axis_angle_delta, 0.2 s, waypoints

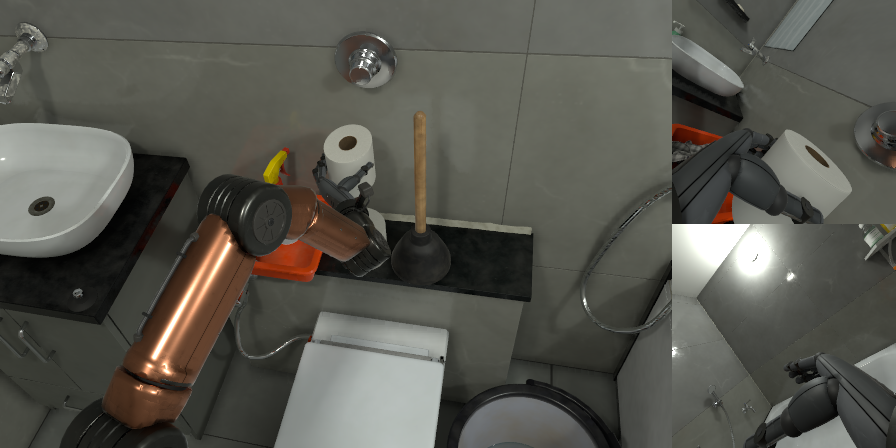R 543 -108 481, 23 97 5, 96 -23 15, 81, tips 13 -10 103, 18 89 104, 3 90 105, -11 90 102. L 146 809 311, 15 99 1, 99 -15 3, 81, tips 13 8 104, 17 -86 105, 3 -87 105, -11 -87 104. Camera 411 -1 1089, -24 62 -74, 97 23 -11

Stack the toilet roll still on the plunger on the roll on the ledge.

right position: 0.0 0.0 0.0
left position: 0.0 0.3 -5.4; rotation: -0.83 0.16 -0.53 0.1; gripper: 6.7; thumb: 0.1 -4.5 -0.1; index: 0.0 2.7 0.2; middle: 0.0 1.2 0.1; ring: 0.0 0.9 0.1
